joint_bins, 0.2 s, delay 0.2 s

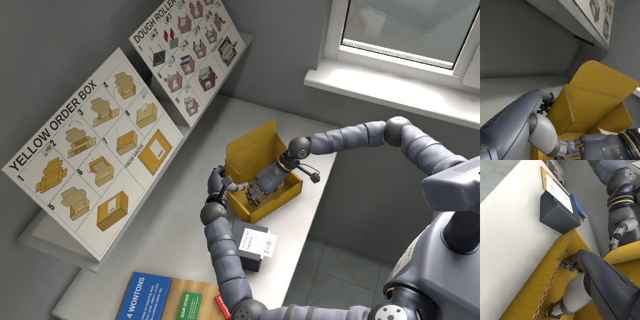R joints 67 39 -80 86 87 -46 -43, 595 -109 17, 23 -3 -97, 21 98 2, 82, tips 13 -2 125, 18 92 126, 4 96 126, -13 97 122, -27 97 106. L joints 63 22 -65 66 102 -33 27, 669 -42 134, -17 -86 -47, -98 20 0, 69, tips 15 -5 124, 21 -89 125, 4 -90 125, -12 -91 122, -27 -91 108. Torso joints 694. Base. Camera 117 689 1286, 38 -53 -76, -81 -59 0

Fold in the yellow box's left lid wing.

128 128 128 128 128 128 128 218 128 128 128 128 128 128 128 128 128 128 128 128 128 128 128 131 139 126 136 123 124 133 199 128 129 128 128 126 128 128 128 128 128 128 128 128 127 127 128 128 128 128
